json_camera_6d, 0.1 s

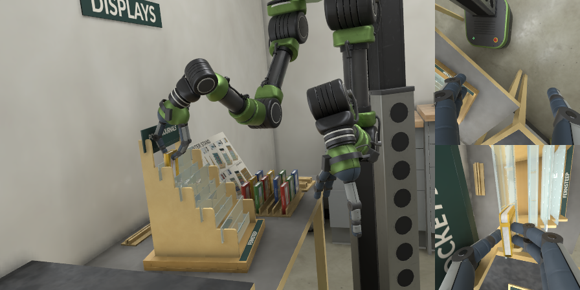R -133 23 1115, -10 96 25, 96 16 -24, 11, tips 0 -15 146, 12 14 146, -12 14 146. L 259 138 841, 5 91 41, 23 39 -89, 126, tips 0 75 145, 12 -74 147, -12 -74 147. Base. Camera 504, -11 -98 -16
{"right": {"position": [-0.133, 0.023, 1.115], "rotation": [0.268, -0.218, 0.939, 0.959, 0.157, -0.237], "gripper": 0.011, "thumb": [0.000, -0.015, 0.146], "index": [0.012, 0.014, 0.146], "middle": [-0.012, 0.014, 0.146]}, "left": {"position": [0.259, 0.138, 0.841], "rotation": [0.973, -0.140, 0.186, 0.226, 0.385, -0.895], "gripper": 0.126, "thumb": [0.000, 0.075, 0.145], "index": [0.012, -0.074, 0.147], "middle": [-0.012, -0.074, 0.147]}, "base": [0.000, 0.000, 0.000]}

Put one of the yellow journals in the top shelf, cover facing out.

{"right": {"position": [-0.133, 0.015, 1.113], "rotation": [0.269, -0.218, 0.938, 0.958, 0.160, -0.237], "gripper": 0.016, "thumb": [0.000, -0.017, 0.145], "index": [0.012, 0.017, 0.146], "middle": [-0.012, 0.017, 0.146]}, "left": {"position": [0.259, 0.138, 0.841], "rotation": [0.973, -0.140, 0.186, 0.226, 0.385, -0.895], "gripper": 0.126, "thumb": [0.000, 0.075, 0.145], "index": [0.012, -0.074, 0.147], "middle": [-0.012, -0.074, 0.147]}, "base": [0.000, 0.000, 0.000]}
